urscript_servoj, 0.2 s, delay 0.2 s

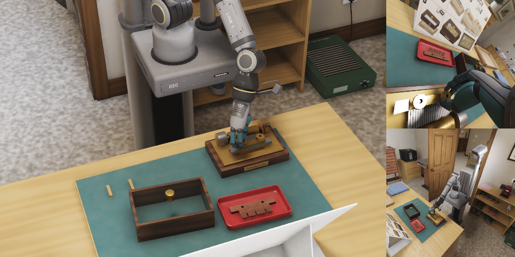R joints -21 28 -10 105 -35 38 86, 519 38 93, -9 10 -99, 67 -73 -13, 16, tips 13 25 104, 20 54 105, 6 54 105. Torso joints 558. Base. Camera 1693 -472 1221, -73 23 -65, 33 94 -3
servoj([-0.3675, 0.4820, -0.1763, 1.8260, -0.6058, 0.6582, 1.5002])
rq_move(204)
set_thumb([0.013, 0.025, 0.104])
set_index([0.020, 0.054, 0.105])
set_middle([0.006, 0.054, 0.105])
set_torso([0.558])
set_base([0.000, 0.000, 0.0000])

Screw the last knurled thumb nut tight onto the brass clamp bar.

servoj([-0.4433, 0.7728, -0.2856, 1.3656, -0.2656, 1.3021, 2.1868])
rq_move(248)
set_thumb([0.014, 0.030, 0.103])
set_index([0.019, 0.051, 0.104])
set_middle([0.006, 0.052, 0.104])
